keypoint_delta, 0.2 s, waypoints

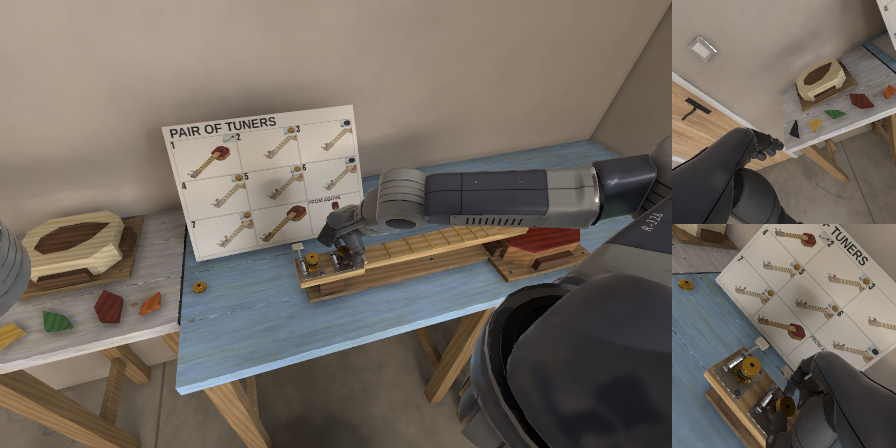R 16 471 416, 0 100 0, -54 0 84, 9, tips 19 29 107, 18 63 108, 7 44 65, -10 41 58, -21 40 52. L -537 303 44, 0 100 0, 53 0 -85, 96, tips 15 12 123, 21 -106 124, 4 -106 125, -13 -107 122, -28 -104 102. Base. Camera 1370, 0 68 73, 100 0 0

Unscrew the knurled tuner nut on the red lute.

R501500503499499512499499489t498505498i501492496m500500499r500500499l500501499 L500500500 B500500500
